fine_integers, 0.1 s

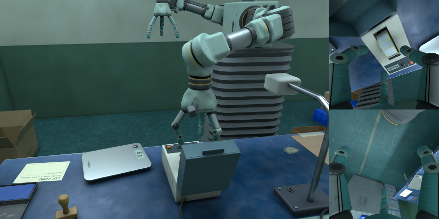R 452 9 383, 0 0 -100, 0 100 0, 142, tips 0 -82 147, 71 41 147, -71 41 147. L 399 702 163, 0 3 -100, 99 13 0, 76, tips 0 46 147, 40 -23 147, -40 -23 147. Camera 529 1293 497, -6 -92 -38, -100 7 -1
45243,897,38307,-3,-31387,12,14210,0,-8181,14669,7068,4080,14675,-7069,4079,14675,39863,70174,16290,-20580,-23473,-314,7642,0,4617,14667,4003,-2332,14652,-3986,-2321,14657

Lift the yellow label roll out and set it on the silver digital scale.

45248,920,38303,-6,-31393,0,14210,0,-8180,14669,7068,4080,14675,-7068,4079,14675,39903,70069,12112,-20573,-23456,-383,7827,0,4678,14667,4094,-2402,14636,-4082,-2389,14653
